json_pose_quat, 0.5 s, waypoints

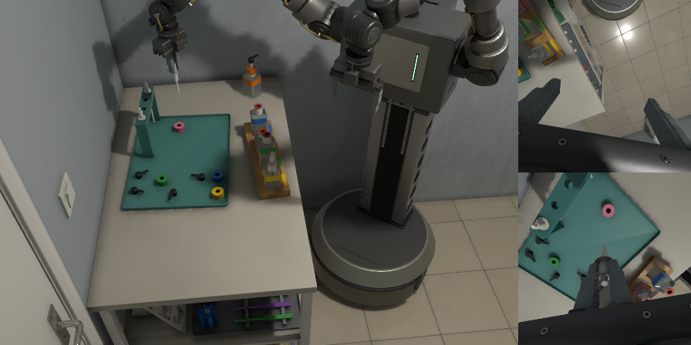R 463 -601 310, 0 -1 -100, -100 3 0, 13. L 456 23 411, 0 0 -100, 0 100 0, 110. Base. Camera 1530 456 1289, -58 -40 -71, -54 84 -4
{"right": {"position": [0.463, -0.601, 0.310], "rotation": [0.003, 0.698, -0.716, 0.003], "gripper": 0.013}, "left": {"position": [0.456, 0.023, 0.411], "rotation": [0.000, 0.000, -1.000, 0.000], "gripper": 0.110}, "base": [0.000, 0.000, 0.000]}

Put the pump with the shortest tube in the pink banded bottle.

{"right": {"position": [0.409, -0.420, 0.252], "rotation": [0.002, 0.700, -0.714, 0.002], "gripper": 0.010}, "left": {"position": [0.457, 0.023, 0.411]}}
